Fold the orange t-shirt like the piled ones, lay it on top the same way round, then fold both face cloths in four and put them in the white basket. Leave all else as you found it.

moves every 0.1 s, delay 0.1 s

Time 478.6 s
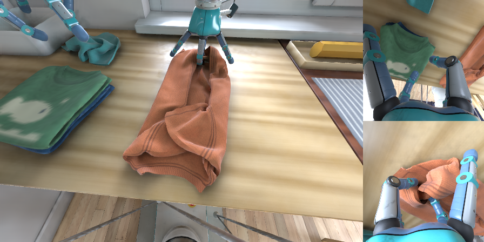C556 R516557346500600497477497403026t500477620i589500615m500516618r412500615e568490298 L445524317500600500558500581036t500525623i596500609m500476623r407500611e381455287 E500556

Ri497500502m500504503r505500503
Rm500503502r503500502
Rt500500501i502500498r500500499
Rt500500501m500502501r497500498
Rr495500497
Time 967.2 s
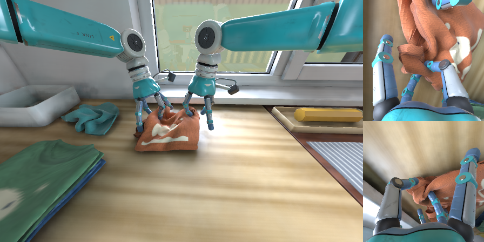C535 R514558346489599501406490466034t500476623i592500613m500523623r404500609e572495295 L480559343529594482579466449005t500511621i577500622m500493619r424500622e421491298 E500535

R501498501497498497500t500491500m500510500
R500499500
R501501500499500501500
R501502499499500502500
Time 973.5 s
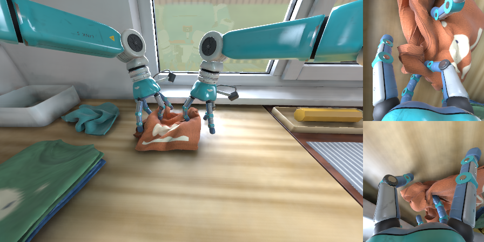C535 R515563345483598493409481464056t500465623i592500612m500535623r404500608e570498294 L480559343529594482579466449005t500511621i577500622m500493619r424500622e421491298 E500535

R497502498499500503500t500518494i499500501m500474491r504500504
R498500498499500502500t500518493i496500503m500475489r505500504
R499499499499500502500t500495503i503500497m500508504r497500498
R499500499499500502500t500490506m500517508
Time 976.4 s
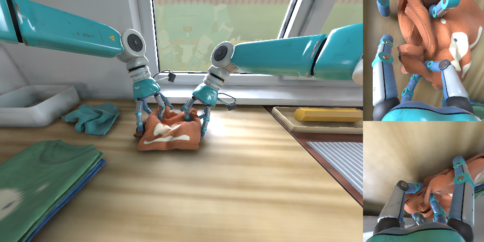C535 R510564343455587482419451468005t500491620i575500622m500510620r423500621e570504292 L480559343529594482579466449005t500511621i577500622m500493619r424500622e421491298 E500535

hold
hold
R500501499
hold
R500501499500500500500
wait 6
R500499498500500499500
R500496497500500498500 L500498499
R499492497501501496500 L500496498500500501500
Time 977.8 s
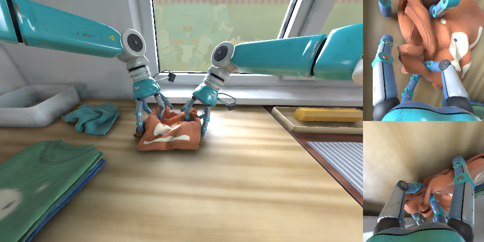C535 R510564343455587482419451468005t500491620i575500622m500510620r425500622e571504292 L480559343529594482579466449005t500511621i577500622m500493619r424500622e421491298 E500535

R499488497502501495500 L500495497
R499485496504500496500 L500494496502500500500
R500484495507500496500 L500492495505500500500
R500485493509501496500 L499490494507500500500
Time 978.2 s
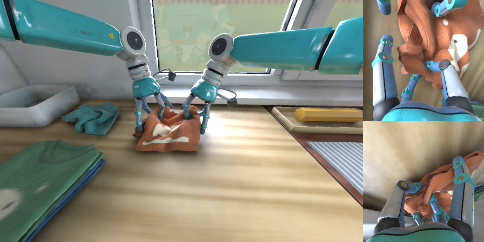C535 R509560342460590485416457467005t500491620i575500622m500509620r425500622e574502292 L480558342528594483579467449005t500511621i577500622m500493619r424500622e420490298 E500535

R500486492510501497500 L500488493509500499500
R500486492510500498500 L500487493509500499500
R499486492510500498500 L500487492509500500500
R499487491510500497500 L500486491509500499500
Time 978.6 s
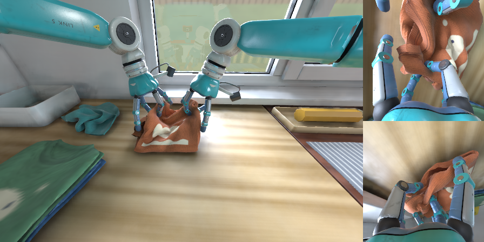C535 R509554340465594499413467462005t500490620i575500622m500509619r425500622e582501292 L480554340529596494579473445005t500511621i577500622m500492619r424500622e411486297 E500535

R500487491509500497500 L500486491509500499500
R500486492509500498500 L499486492508500500500
R500486492508500499500 L500486492507500500500
R500485491508500499500 L500486492507500499500
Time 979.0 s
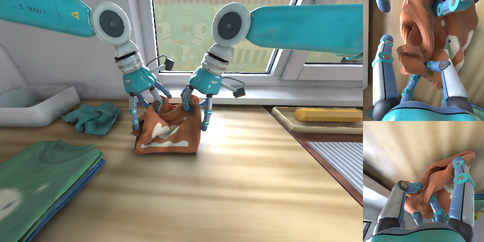C535 R509549337469594513412476459005t500490621i575500622m500509619r425500622e587499291 L480549337529595507579480442005t500511621i577500622m500492619r424500622e404481296 E500535

R499485490507500499500 L499486491507500499500
R499485490507500500500 L499486490507500500500
R500485490507500500500t500517489 L500485490507500500500
R501486490507500500500 L500485490507500500500
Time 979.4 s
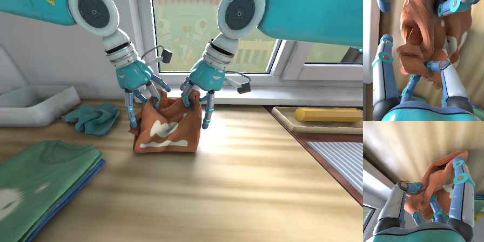C535 R509543334470592523412482456005t500490621i575500622m500508619r425500622e591497291 L480543333530594517579486440005t500511621i577500622m500492619r424500622e400477294 E500535

R500486490506500500500 L500485490507500500500
R499487491506500499500 L500487491506500500500e494489498
R499488492505500499500e503494501 L500488492505500500500
R500491493504500500500e503494501 L500490493504500500500
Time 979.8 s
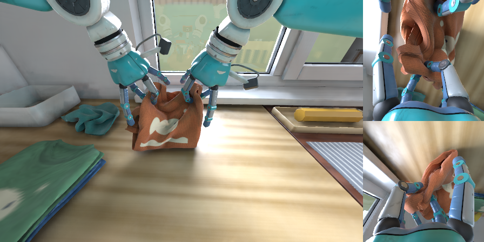C535 R509538330471590532412487455005t500490621i575500622m500508619r425500622e593496291 L480537330530591527579492439005t500511621i577500622m500492619r424500622e396473293 E500535

R500493495503500500500 L500493495
R500496497 L499496497501500500500
hold
L500498499
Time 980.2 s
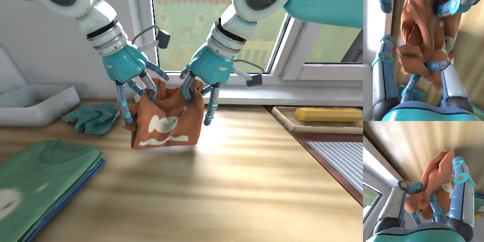C535 R509535328471589536411489455005t500490621i575500622m500508619r425500622e594494291 L480534328531590531579494439005t500511621i577500622m500492619r424500622e395471293 E500535

hold
hold
L500499499
hold
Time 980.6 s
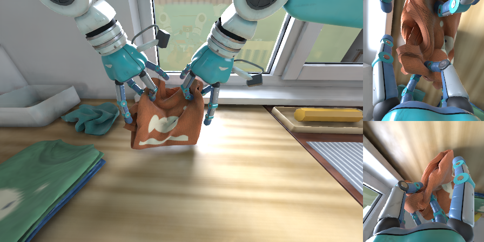C535 R509535328471589536411489455005t500490621i575500622m500508619r425500622e594494291 L480534328531590531579494439005t500511621i577500622m500492619r424500622e395471293 E500535

hold
hold
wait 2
R499495497500501500500 L499495499500502500500
R498491495500503500500 L498491498500504500500
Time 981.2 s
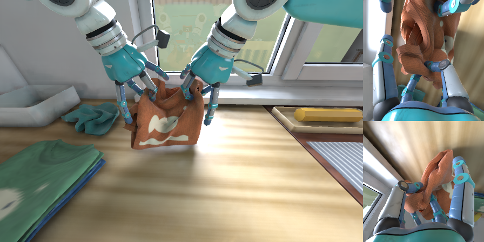C535 R509535328471589536411489455005t500490621i575500622m500508619r425500622e594494291 L480534328531590531579494439005t500511621i577500622m500492619r424500622e395471293 E500535

R497487493501504500500 L497487497501505500500
R497485491501506500500 L497484497501506500500
R496484488500508500500 L496483497500507500500
R495484486500509500500 L496484497500509500500
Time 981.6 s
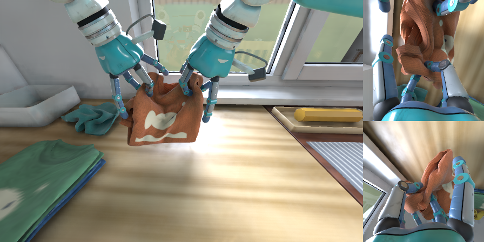C535 R508531326473588539409490460005t500490621i575500622m500508619r425500622e593492292 L479530327533590529574494433005t500511621i577500622m500492619r424500622e393468292 E500535

R494486486500509500500 L495486496500510500500
R493488486500510500500 L495488496500510500500
R493490485500510500500 L495489496500510500500
R493490485500510499500 L496490496500510500500
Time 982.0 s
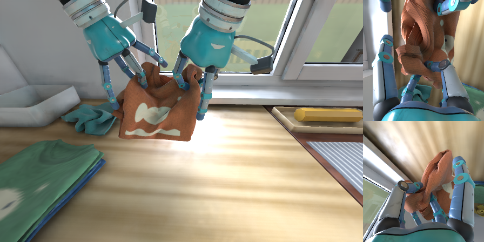C535 R505525320479588542404489474005t500490621i575500622m500508619r425500622e588491294 L477524326536590524564495424005t500511621i577500622m500492619r424500622e390465290 E500535

R493491485500511499500 L496491495500511500500
R492493484500511500500 L495492495500511500500
R492494484500510500500 L495495495499510499500
R492495485500510500500e482493504 L496496496499510500500
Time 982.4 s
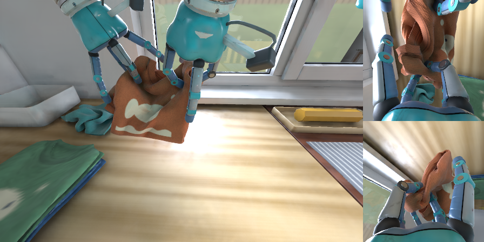C535 R502522314486588545401490489005t500490621i575500622m500508619r425500622e580490296 L475521324539590518551495414005t500511621i577500622m500492619r424500622e387464288 E500535

R492496486500510500500e483486505 L497497496500510500500
R492497486499510500500e482485504 L497497495500511500500
R492498486499510500500e483484504 L497498495500511500500
R492498486499510501500e483483503 L497498495499510500500
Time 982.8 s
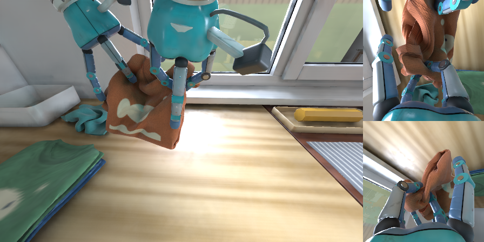C535 R499521308493588546401489505004t500489621i575500622m500508619r425500622e573486298 L473520322542590511537494407005t500511621i577500622m500493619r424500622e385464287 E500535

R492498486499510501500e482483502 L497499495499510501500
R492497486499510500500e482482502 L498498495500510501500
R492498486499510500500e481483501 L498498494500511500500
R491498486500510500500e480484500 L497498494499511500500
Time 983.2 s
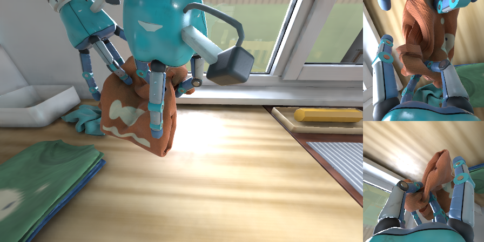C535 R495520302499589546403489519004t500489621i575500622m500508619r425500622e565478299 L472520320542591504523494403005t500511621i577500622m500493619r424500622e385465287 E500535

R491498486500510500500e480484499 L497498495499510500500
R491498487499510501500e481484498 L498499495499510501500
R492498488499509501500e482488497 L499499495500509501500
R493498490499508500500e484492497 L500498495500508500500
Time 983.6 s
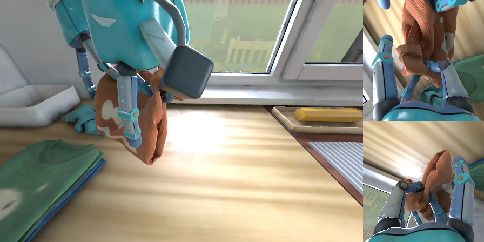C535 R491520297505589545407488534004t500489621i575500622m500507619r425500622e556471298 L471520318542591496507492401005t500511621i577500622m500493619r424500622e385466287 E500535

R494498492500506500500e489492498 L500498496500506500500
R496499494500504500500e492492498 L499499497500504500500
R498499496500502500500
L500499499499501500500
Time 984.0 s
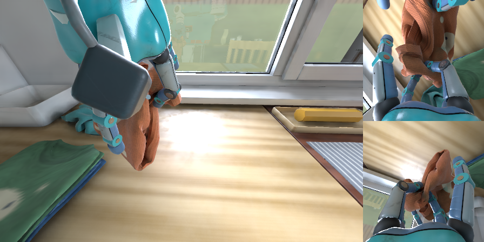C535 R489520293509589544410488543004t500489621i575500622m500507619r425500622e551467297 L471520317541591492498492400005t500511621i577500622m500493619r424500622e385466287 E500535

hold
hold
L500498499
hold
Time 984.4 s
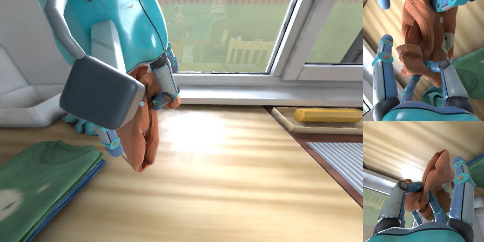C535 R489521293509589544411488543004t500489621i575500622m500507619r425500622e550467297 L471521316541591491497491400005t500511621i577500622m500493619r424500622e385467287 E500535

hold
B500500501
B500500508
B500500520
B500500534
L499498498 B500501545
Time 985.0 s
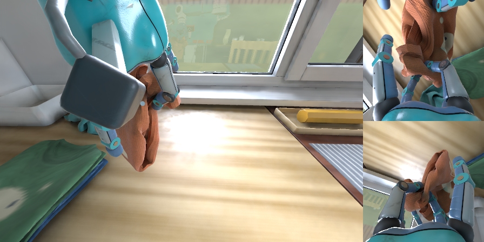C535 R489521293509589544411488543004t500489621i575500622m500507619r425500622e550467297 L471521316541591491497491400005t500511621i577500622m500493619r424500622e385466287 E500535

L499499499 B500503555
R499499500 B500505563
L499499500 B500506570
L499498499 B501509573
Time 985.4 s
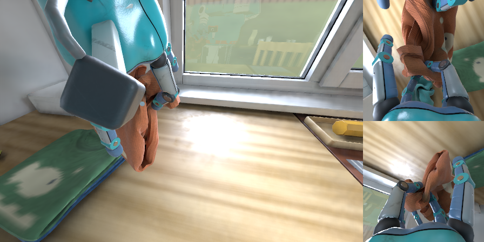C535 R488521293509589544411488543004t500489621i575500622m500507619r425500622e550467297 L470521316541591491497491400005t500511621i577500622m500493619r424500622e385467287 E500535

Lt500482489 B501511573
B500514570
R500499500 B501516568
Lt500482488m500522484 B502519565
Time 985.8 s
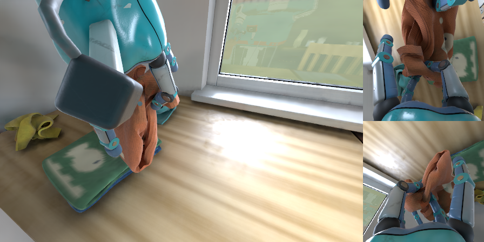C535 R488521293509589544411488543004t500489621i575500622m500507619r425500622e550467297 L470521316541591491497491400005t500510621i577500622m500493619r424500622e385467287 E500535

R499499500 B503521555
B504524541
B504525528
B503527514
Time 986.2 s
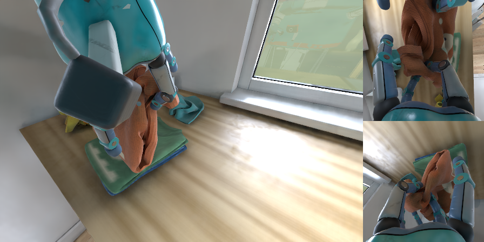C535 R488521293509589544411488543004t500489621i575500622m500507619r425500622e550467297 L470521316541591491497492400005t500510621i577500622m500492619r424500622e385467287 E500535

L501499499
R501498498
hold
hold
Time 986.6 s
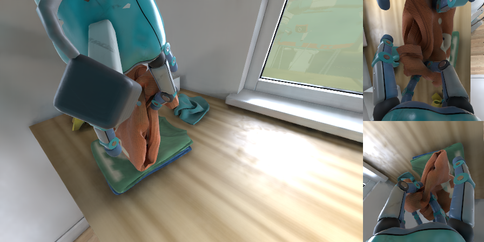C535 R488520293509589544411488543004t500489621i575500622m500507619r425500622e550467297 L470521316541591491497492400005t500510621i577500622m500492619r424500622e385467287 E500535

hold
hold
B500500500
hold
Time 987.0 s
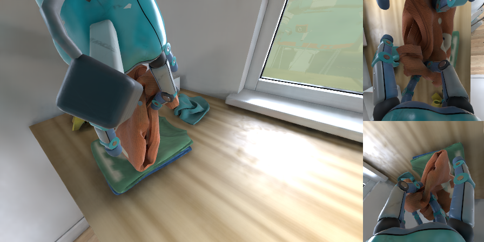C535 R488521293509589544411488543004t500489621i575500622m500507619r425500622e550467297 L470521316541591491497491400005t500510621i577500622m500492619r424500622e385467287 E500535

hold
hold
L501499500
hold
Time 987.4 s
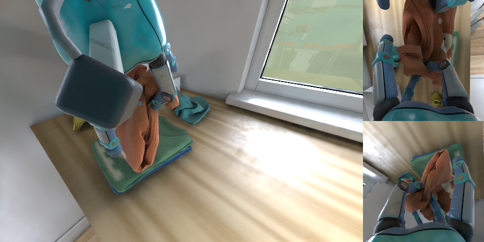C535 R488521293509589544411488543004t500489621i575500622m500507619r425500622e550467297 L470521316541591491497491400005t500510621i577500622m500492619r424500622e385467287 E500535

hold
hold
hold
hold
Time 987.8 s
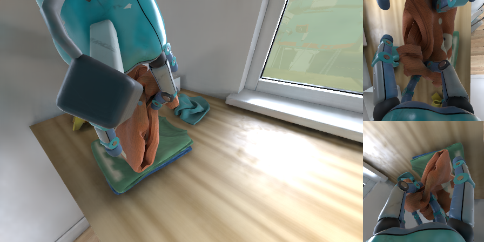C535 R488521293509589544411488543004t500489621i575500622m500507619r425500622e550467297 L471521316541591491497491400005t500510621i577500622m500492619r424500622e385467287 E500535

hold
hold
hold
hold
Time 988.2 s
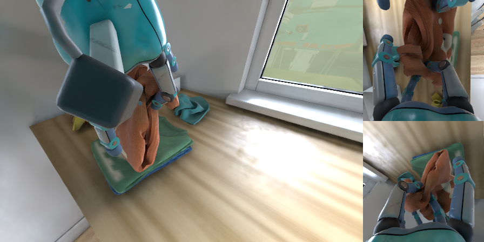C535 R488521293509589544411488543004t500489621i575500622m500507619r425500622e550467297 L471521316541591491497491400005t500510621i577500622m500492619r424500622e385467287 E500535

hold
hold
hold
hold
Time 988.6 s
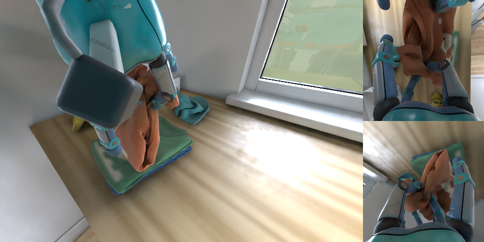C535 R488521293509589544411488543004t500489621i575500622m500507619r425500622e550467297 L470521316541591491497491400005t500510621i577500622m500492619r424500622e385467287 E500535

hold
hold
hold
hold
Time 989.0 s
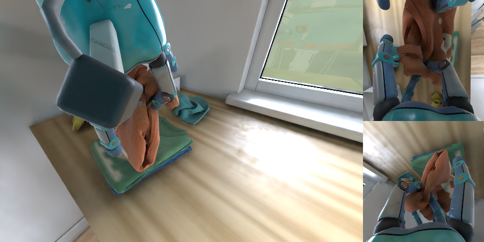C535 R488521293509589544411488543004t500489621i575500622m500507619r425500622e550467297 L470521316541591491497491400005t500510621i577500622m500492619r424500622e385467287 E500535

hold
hold
hold
hold
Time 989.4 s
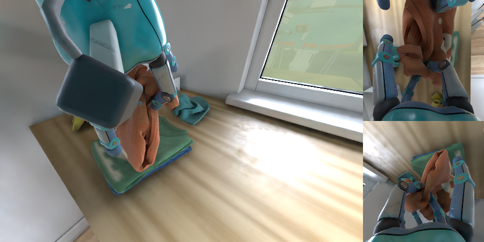C535 R488521293509589544411488543004t500489621i575500622m500507619r425500622e550467297 L470521316541591491497491400005t500510621i577500622m500492619r424500622e385467287 E500535

hold
hold
hold
hold
